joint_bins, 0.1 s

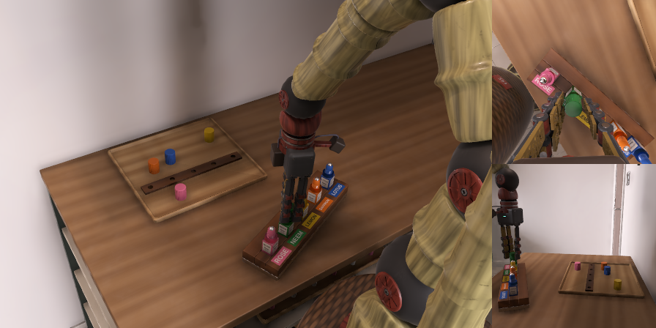R joints 27 -11 39 118 0 34 -75, 357 -165 115, 0 0 -100, 74 -67 0, 34. Torso joints 185. Base. Camera -36 504 878, 47 -61 -65, -77 -63 4

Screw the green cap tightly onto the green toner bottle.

128 129 128 128 128 129 86 66 128 128 128 128
